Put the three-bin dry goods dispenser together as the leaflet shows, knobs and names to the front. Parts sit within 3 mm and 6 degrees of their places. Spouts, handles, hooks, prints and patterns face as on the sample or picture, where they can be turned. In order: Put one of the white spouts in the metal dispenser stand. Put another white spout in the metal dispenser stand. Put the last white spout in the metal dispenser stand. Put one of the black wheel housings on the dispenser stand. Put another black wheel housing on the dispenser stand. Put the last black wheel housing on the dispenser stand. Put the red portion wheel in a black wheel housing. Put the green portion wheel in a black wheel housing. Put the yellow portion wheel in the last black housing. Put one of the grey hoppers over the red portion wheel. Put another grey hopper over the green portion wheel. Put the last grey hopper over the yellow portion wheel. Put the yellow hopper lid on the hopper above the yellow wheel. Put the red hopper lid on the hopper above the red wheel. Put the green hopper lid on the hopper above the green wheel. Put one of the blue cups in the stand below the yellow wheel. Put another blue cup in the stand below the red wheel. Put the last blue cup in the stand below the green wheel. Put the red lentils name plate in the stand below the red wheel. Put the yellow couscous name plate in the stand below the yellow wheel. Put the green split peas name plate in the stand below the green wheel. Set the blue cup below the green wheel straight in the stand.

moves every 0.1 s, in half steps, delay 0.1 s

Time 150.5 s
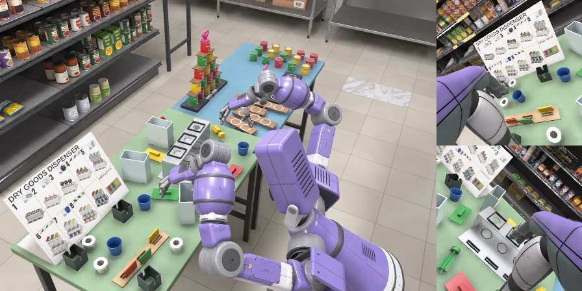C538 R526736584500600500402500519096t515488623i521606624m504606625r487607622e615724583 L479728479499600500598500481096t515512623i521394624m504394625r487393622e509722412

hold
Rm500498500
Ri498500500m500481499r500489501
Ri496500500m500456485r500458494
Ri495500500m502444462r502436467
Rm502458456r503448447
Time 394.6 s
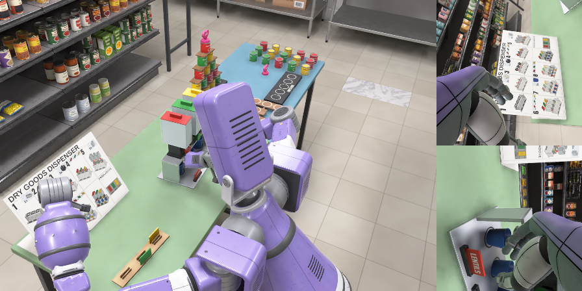C538 R485778567506576564400504504028t515525624i524568625m506568625r490540565e573714559 L389717446458591495513500401068t515495625i524412625m507412625r490460566e437708366

R480448418463468502500r500500501
R477450413464468499500
R472454409463468497500
R470462410464468494500
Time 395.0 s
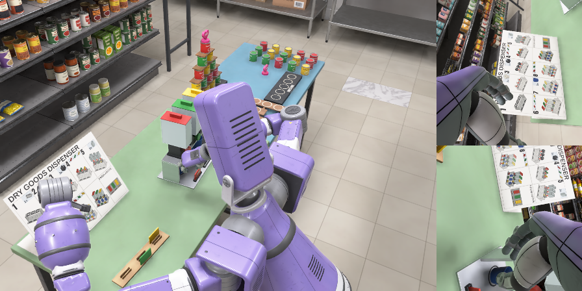C538 R480768547494591541402503478028t515525624i524568625m506568625r490540566e577712558 L389717446458591495513500401068t515495625i524412625m507412625r490460566e437708366

R468468410461466491500e462480512
R461480411462466488500e444478516
R458492413464466487500e428478516
R452504415463466483500
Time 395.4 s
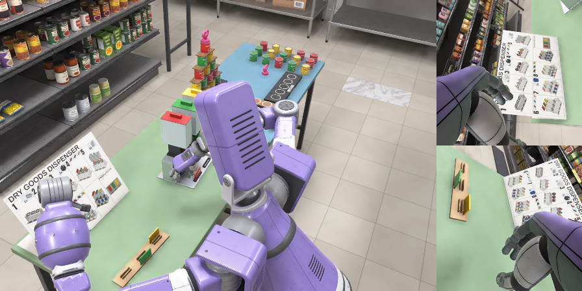C538 R473764529494598517410502456028t515525624i524568625m506568625r490540566e565708560 L389717446458591495513500401068t515495625i524412625m507412625r490460566e437708366

R448514419465466482500
R443530420467466481500
R442542425468468480500
R440548426472468477500e378528481
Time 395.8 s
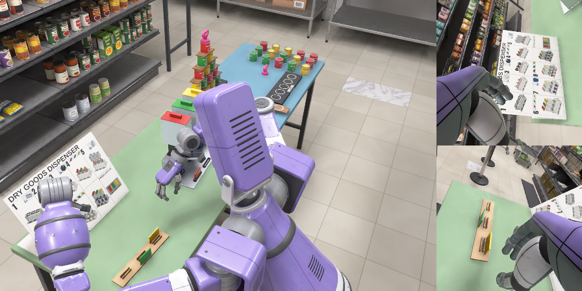C538 R460771508511599490427502432028t515525624i524568625m506568625r490540566e541709560 L389716446458591495513500401068t515495625i524412625m507412625r490460566e437708366

R441548431475468478500e377538468
R449542440478474480500e391542461
R459534450482480483500
R472524466488486489500
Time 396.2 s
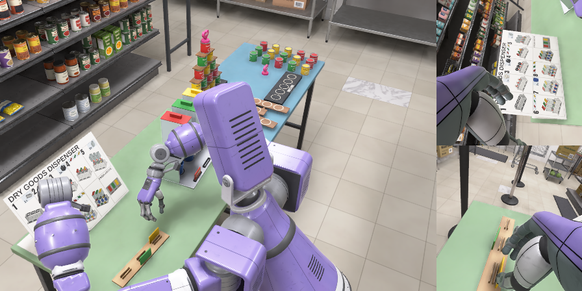C538 R450780495529594479441500419028t515525624i524568625m506568625r490540566e517717552 L389717446458591495513500401068t515495625i524412625m507412625r490460566e437708366

R484514482494490494500
R493506493
hold
hold
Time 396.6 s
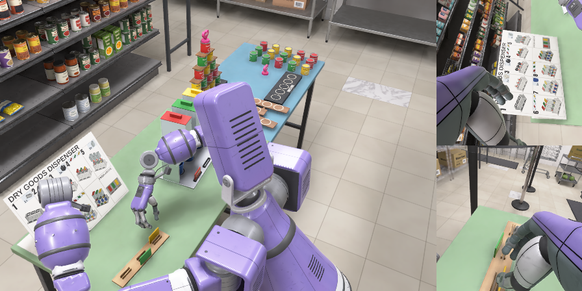C538 R449781494531593479444500417028t515525624i524568625m506568625r490540566e512720549 L389716446458591495513500401068t515495625i524412625m507412625r490460566e437708366

hold
Rt500499501i500502501
Rt500491502i499511502m499492494
Rt500478502i497522502m499481478
Rt500471500i495531499m499476460
Rt500472497i495527497m500485459
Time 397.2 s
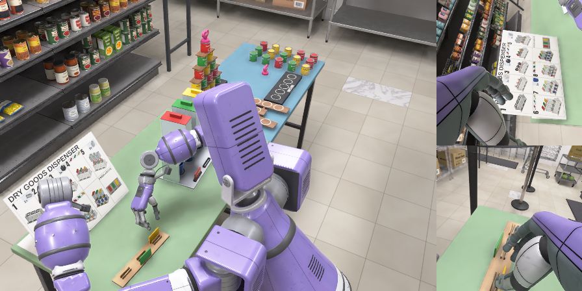C538 R449781494531593479444500417049t515506627i521590628m505549603r490540566e513720549 L389717446458591495513500401068t515495625i524412625m507412625r490460566e437708366

Rt500482496i496516496m501495472
Ri496506498m501500488
Rm500500496
Rm500500498
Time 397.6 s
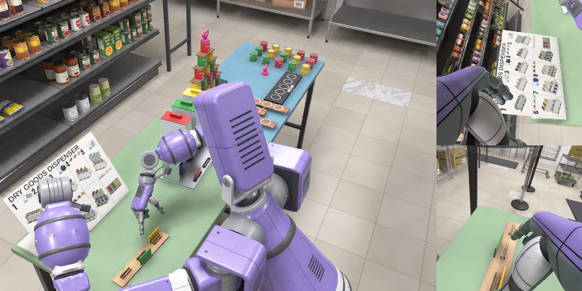C538 R449781494531593479444500417071t515489623i517606624m506544576r490540566e513720549 L389717446458591495513500401068t515495625i524412625m507412625r490460566e437708366

R500504500t500509501i499495501
R500510500i499495501
R500520500i499495501
R500532500i500499500
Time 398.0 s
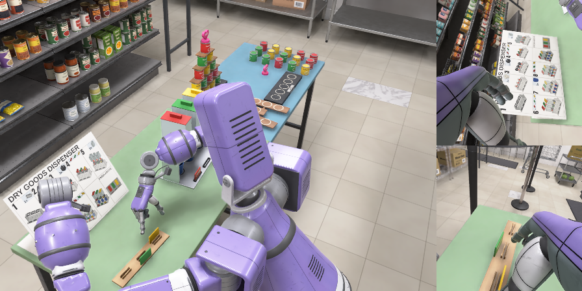C538 R449783494531593479444500417059t515496624i515597626m506544574r490540566e512721549 L389717446458591495513500401068t515495625i524412625m507412625r490460566e437708366

R500534500i500501499
R500526500
R500514500i500504498
R500506500i500504498
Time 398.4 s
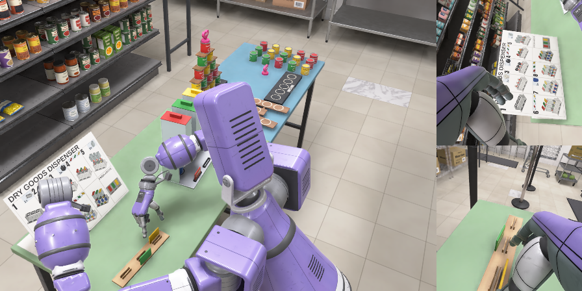C538 R449789494531593479444500417056t515497624i515593627m506544574r490540566e512724548 L389717446458591495513500401068t515495625i524412625m507412625r490460566e437708366

Ri500506498
Rt500505501i500504499m500500499r500500499
Rt500500501i500507498m500499500r500500499
R500504500501498497500t500505500i500503498r501500500
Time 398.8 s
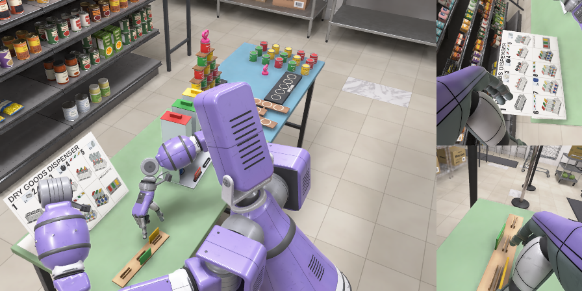C538 R449789494531593479444500417055t515499624i515594627m506544574r490540566e512724548 L389717446458591495513500401068t515495625i524412625m507412625r490460566e437708366

R499512498504494495500t500504500m500500501r500500501
R499522498506492494500t500503500e477500486
R499532498505494497500t500504500i500504498e480506487
R498532501503496498500t500504500i500504498
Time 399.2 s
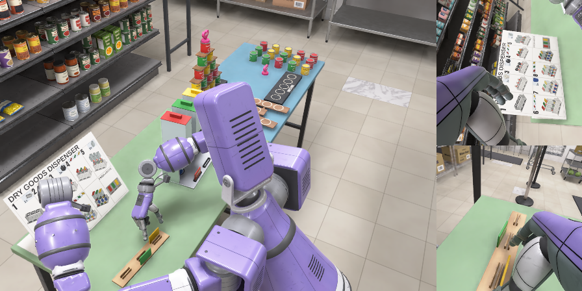C538 R449794494535592483448504415050t515503625i515593627m506544575r490540566e508725546 L389717446458591495513500401068t515495625i524412625m507412625r490460566e437708366

R501526502i500509498
R501516502t500504500
R500508500t500504500
Rt500504500
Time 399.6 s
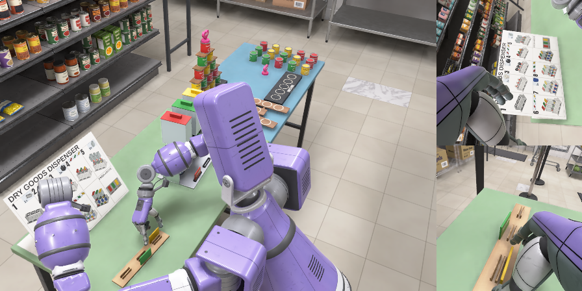C538 R449798494535592484448505415049t515508625i515600625m506544575r490540566e508727545 L389716446458591495513500401068t515495625i524412625m507412625r490460566e437708366

Rt500504500
Rt500503500
Rt500503500
Rt500503500
hold
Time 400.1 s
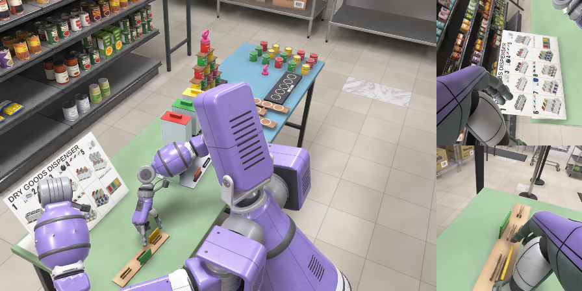C538 R449798494535592484448505415045t515512625i515601625m506544575r490540566e508727545 L389717446458591495513500401068t515495625i524412625m507412625r490460566e437708366

Rt500502500
Rt500502500
hold
Rt500502500
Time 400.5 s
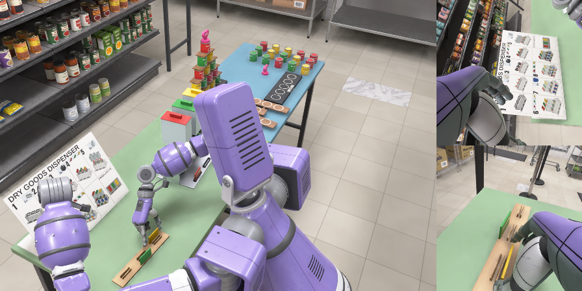C538 R449798494535592484448505415043t515515625i515601625m506544575r490540566e508727545 L389717446458591495513500401068t515495625i524412625m507412625r490460566e437708366

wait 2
Rt500501500
Rt500501500
hold
Rt500501500
Rt500499500i500498501r500500499
R500490500500502500500t500503499i500494501m500500498r500500498
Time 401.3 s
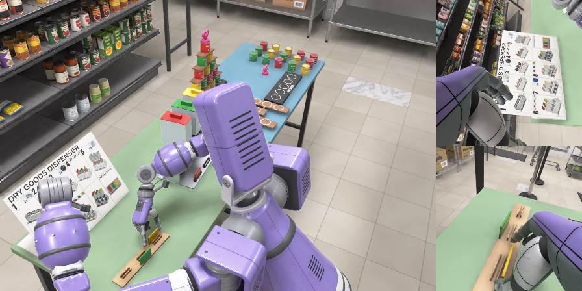C538 R449798494535592484448505415041t515516625i515601625m506544575r490540566e508727545 L389717446458591495513500401068t515495625i524412625m507412625r490460566e437708366

R500478500500506500500t500501500i500496500m500500499r500500499
R500460500500512500500i500497500
R501442502500520500500t500501500i500498499m500500501r500500501
R502430503500530500500i500496500e534448528
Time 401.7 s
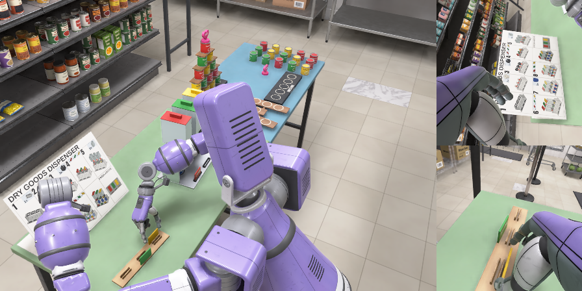C538 R449789494534592481441505420037t515518624i515595626m506544574r490540565e511723548 L389717446458591495513500401068t515495625i524412625m507412625r490460566e437708366

R507426507500538500500
R524436520502544499500t500501500i500495500
R543452535501550497500t500501500
R558474549499554498500i500496500
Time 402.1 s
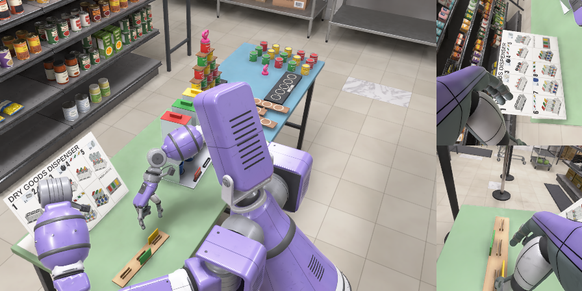C538 R452777497527593474421506439033t515519624i515590626m506544574r490540566e525711556 L389717446458591495513500401068t515495625i524412625m507412625r490460566e437708366

R572488559499556498500t500501500i500496500e621468531
R581500563501556497500t500502500i500496500
R584506563501554497500i500496500
R582512567499552498500t500502500i500496500
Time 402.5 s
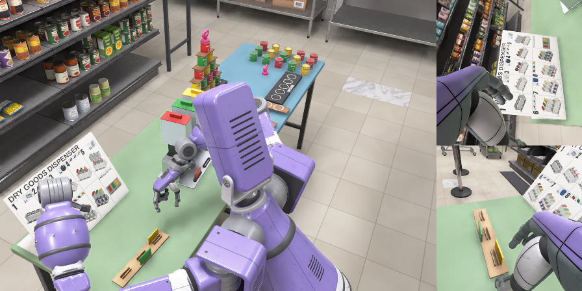C538 R468774510515592465403507478029t515520624i515585626m506544574r490540566e554707561 L389717446458591495513501401068t515495625i524412625m507412625r490460566e437708367

R579516574499552498500t500502500i500496500
R571516581501554497500t500502500i499496500
R565516587501554497500t500503500i499495500
R558514589501552497500i500495500
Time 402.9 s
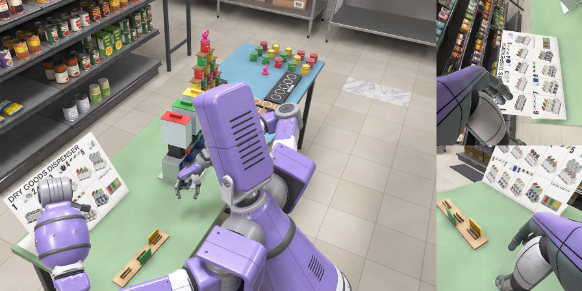C538 R485778529498592461403507524024t515523624i515580626m506544574r490540566e582713556 L389716446458591495513501401068t515495625i524412625m507412625r490460566e437708366

R551514591501552497500t500503500i500495500
R546514596501554497500t500503500i500494500e558518464
R539514598499554498500t500503500i500494500e546514472
R534512601499554498500t500503500i500494500e531514478
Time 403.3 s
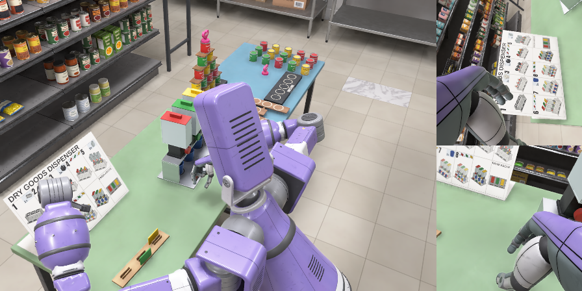C538 R494780548485592464418509556018t515526624i515574626m506544574r490540566e596717548 L389716446458591495513501401068t515495625i524412625m507412625r490460566e437708366

R532512600501552497500t500503500i500494500
R527512604501552497500t500504500i500494500
R524512603499552498500i500494500
R519510603500552500500t500504500i500494500
